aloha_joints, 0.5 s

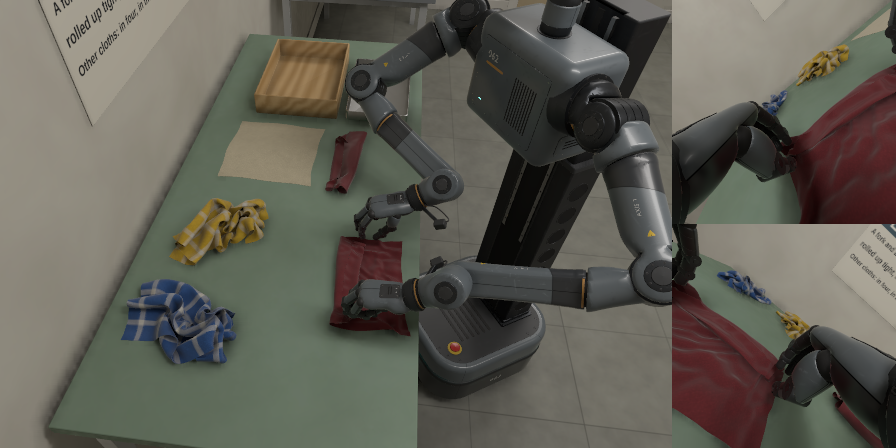R joints 57 26 -100 113 6 -112 130, 445 5 44, 32 -13 -94, 86 -38 34, 19, tips 17 29 123, 25 64 125, 6 64 124, -13 40 67. L joints 13 65 -45 112 22 -18 38, 563 197 46, 30 -19 -94, -79 50 -35, 18, tips 17 -30 124, 25 -64 125, 6 -64 125, -13 -40 67. Torso joints 666. Base. Camera 857 720 963, -28 -62 -73, -92 40 1
[0.222, 1.137, -0.791, 1.954, 0.377, -0.317, 0.655, 0.19, 0.017, -0.030, 0.124, 0.025, -0.064, 0.125, 0.006, -0.064, 0.125, -0.013, -0.040, 0.067, 0.990, 0.458, -1.752, 1.980, 0.098, -1.958, 2.263, 0.20, 0.017, 0.029, 0.123, 0.025, 0.064, 0.125, 0.006, 0.064, 0.124, -0.013, 0.040, 0.067, 0.666, 0.000, 0.000, 0.000]

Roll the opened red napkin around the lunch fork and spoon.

[0.418, 1.343, -0.911, 2.078, 0.645, -0.526, 0.673, 0.19, 0.017, -0.030, 0.124, 0.025, -0.064, 0.125, 0.006, -0.065, 0.124, -0.013, -0.040, 0.066, 0.977, 0.518, -1.606, 2.123, 0.275, -1.948, 2.194, 0.19, 0.017, 0.029, 0.123, 0.025, 0.064, 0.125, 0.006, 0.064, 0.124, -0.013, 0.041, 0.067, 0.666, 0.000, 0.000, 0.000]
